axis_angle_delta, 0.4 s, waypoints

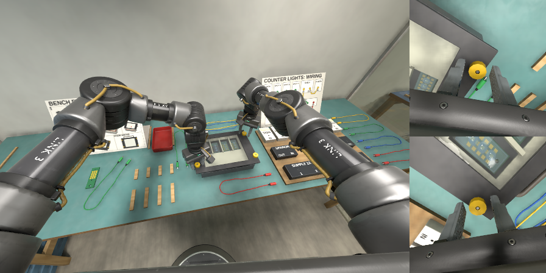R 691 -253 939, 0 0 -100, 50 87 0, 40. L 501 13 938, -1 0 -100, -45 89 0, 40. Base. Camera 129 -4 1536, 67 -3 -74, -5 -100 0

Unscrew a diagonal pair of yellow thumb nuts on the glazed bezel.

right position: 0.0 0.0 0.0; gripper: 1.9
left position: 0.0 0.0 0.0; gripper: 1.9
base: 0.0 0.0 0.0
